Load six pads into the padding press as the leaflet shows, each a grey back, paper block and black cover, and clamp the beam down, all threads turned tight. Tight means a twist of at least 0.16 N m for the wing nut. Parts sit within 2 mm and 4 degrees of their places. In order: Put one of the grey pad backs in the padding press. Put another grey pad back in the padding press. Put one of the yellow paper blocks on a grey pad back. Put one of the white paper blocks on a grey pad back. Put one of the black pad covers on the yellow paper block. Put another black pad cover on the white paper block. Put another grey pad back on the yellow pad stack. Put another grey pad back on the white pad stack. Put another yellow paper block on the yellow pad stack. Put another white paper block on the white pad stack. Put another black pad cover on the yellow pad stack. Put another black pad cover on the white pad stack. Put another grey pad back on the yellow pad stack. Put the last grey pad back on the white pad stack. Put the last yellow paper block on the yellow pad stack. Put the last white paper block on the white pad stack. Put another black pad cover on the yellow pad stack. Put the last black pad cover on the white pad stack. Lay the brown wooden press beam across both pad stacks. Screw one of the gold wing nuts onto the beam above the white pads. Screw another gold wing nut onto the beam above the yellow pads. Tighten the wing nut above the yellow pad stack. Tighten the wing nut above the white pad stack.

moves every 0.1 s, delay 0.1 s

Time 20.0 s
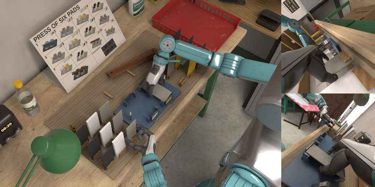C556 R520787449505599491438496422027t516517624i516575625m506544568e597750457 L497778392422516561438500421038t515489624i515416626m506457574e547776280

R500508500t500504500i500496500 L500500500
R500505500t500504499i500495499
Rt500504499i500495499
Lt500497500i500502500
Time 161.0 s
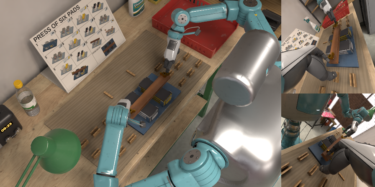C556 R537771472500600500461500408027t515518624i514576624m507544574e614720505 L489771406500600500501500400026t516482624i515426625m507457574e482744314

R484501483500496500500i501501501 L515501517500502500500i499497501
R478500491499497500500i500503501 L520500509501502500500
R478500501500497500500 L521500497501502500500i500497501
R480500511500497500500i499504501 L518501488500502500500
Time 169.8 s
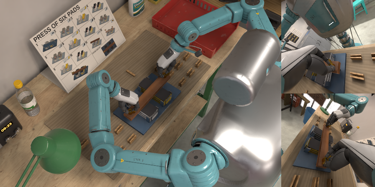C556 R531773463500600500414500449003t511535623i517561624m507545563e616718505 L493773416499600501400499491002t521463624i515437624m507455562e480740350

hold
R499500499500504500500t517526488 Lt490474489
R498500499500510500500
R498500499500515501500 Lt489474488i505525489
R498500499500517501500
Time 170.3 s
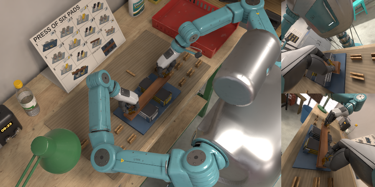C556 R530773463500600500410500456003t510535623i518561624m507545563e616718505 L493773416499600501400499491002t521463625i515437625m507455562e480740350

R500500500500500500500t519529488i501483494 L500500500500500500500
Lt488474487i505526489
hold
Ri500481492
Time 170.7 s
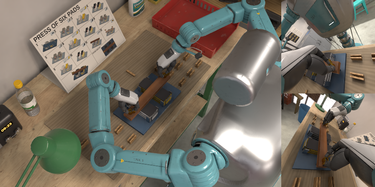C556 R531773463500600499409500458002t510536623i519561624m507545563e617718505 L493773416499600501400499490002t520463624i515437624m507455562e480740350

hold
R500500500500500500500
Rt520529487i502481493
hold
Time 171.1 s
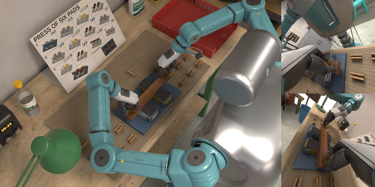C556 R531773463500600498410499457002t508536623i517562624m507545563e617718505 L493773416499600501401499490002t520463624i515437624m507455562e480740350

hold
Ri501480492
hold
Rt512519493i500485495 L500500500t494483494i503518494
Rt503505499i500497499 Lt498496499i501504499
Rt501499500i501501500 Lt500501500i500499500
Ri501502500 Lt499501500i500499500
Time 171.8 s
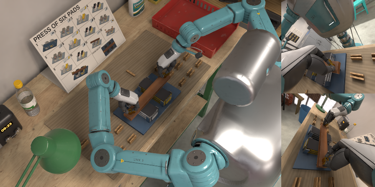C556 R531773463500600498410499457003t509536623i518562624m507545563e617718505 L493773416499600501400499490003t521464625i515436625m507455562e480740350

Rt502498500i500502500 Lt498502500i500498500
Rt502498500i500503500 Lt498502500i500498500
Rt503491500i499508501m500499503 Lt496509500i500493500m500501503
Rt506487500i498511501m500499507 Lt494513499i500492500m500501506
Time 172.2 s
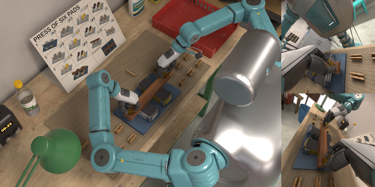C556 R531773463500600499409499458007t508533623i519565624m507545563e617718505 L493773416499600501400499491007t522466625i515433625m507455562e480740350

Rt508488501i497512501m500498507 Lt493513499i501492500
Rt508491501i497509501m500500506 Lt493509499i501494500m499500506
Rt504500501i497502500m499500505 Lt496502500i500501501m499501507
R499500499500501500500t501511499i500491499m499500503 Lt500500501
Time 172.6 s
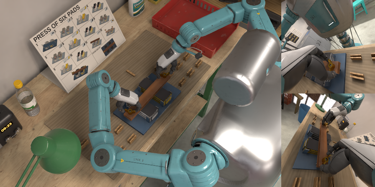C556 R531773463500600499409500458026t517519624i515578626m507543571e617718505 L493773416499600501400499491025t514480624i516424625m506456570e480740350

R499498499501501500500t499513498i501488498m500500501 L500497500t502506501i500497500m500500503
R499492499t499506499i501494499 L500492500i500495500
R500483500t499497500i500502500m500500501 L502485499e495488499
R502471502t499492500i499508501 L511478497t500502500e494484496
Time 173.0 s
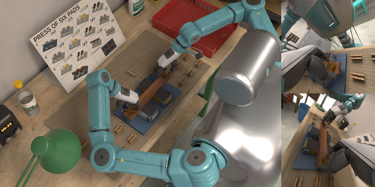C556 R531772463500600500409500459020t516521625i516571625m506543573e617717505 L493771416499600501400499491031t515485625i515422626m506456574e480740350

R508465504t499493500i499509501 L522476494e495488495
R521466508i500505500 L533480490
R531470511t500498500i500501500 L536486490
R534472512 L529491492
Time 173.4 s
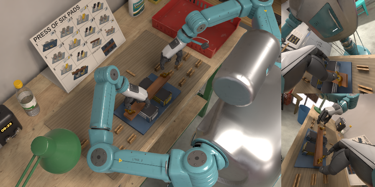C556 R537758465500600500409500459032t515514625i515580626m506543574e622712505 L504762413499600501400499491032t515486625i515421626m506456574e478735348

R532476511 L518495495
R523483509
R514490505 L502500499
R506496502
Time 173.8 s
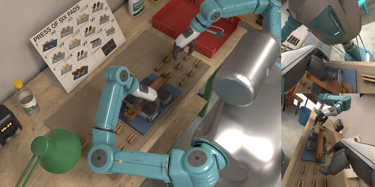C556 R548749470499600500409499459032t515514624i515579626m506543574e636710504 L510760412499600501400499491032t515486625i515421626m506456574e478736347

R502499501
hold
hold
hold
